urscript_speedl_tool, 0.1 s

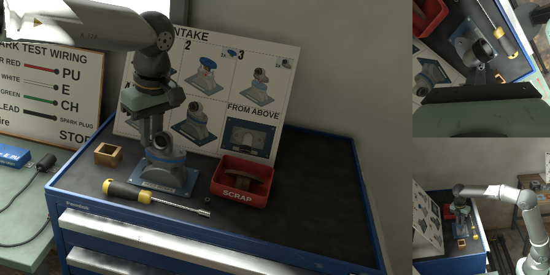R -73 421 588, 0 100 0, -75 0 -66, 17. Camera 522, 6 57 82, 99 -11 0

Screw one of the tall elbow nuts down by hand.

speedl(in_tool([-0.005, 0.002, -0.031, 0.00, 0.00, -2.01]), a=5)
rq_move(216)
